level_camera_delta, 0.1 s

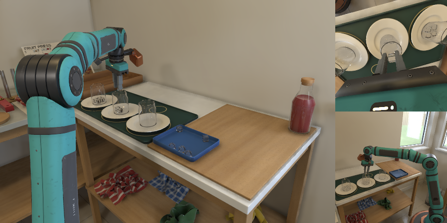R -245 351 1132, -8 99 12, -70 -15 70, 21. Camera 500, -2 40 92, 100 4 0

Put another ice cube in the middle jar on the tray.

R500515502500500500497
